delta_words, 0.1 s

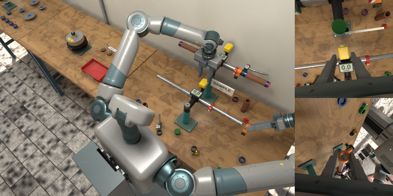R 425 1109 552, -84 54 11, -49 -65 -58, 34. L 221 990 809, 1 100 0, 77 0 -63, 44. Base. Camera 1279, -8 82 57, 100 9 0

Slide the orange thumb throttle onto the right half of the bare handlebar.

R left 2 away 2 tipaway 0 close 10 L right 0 B500500500
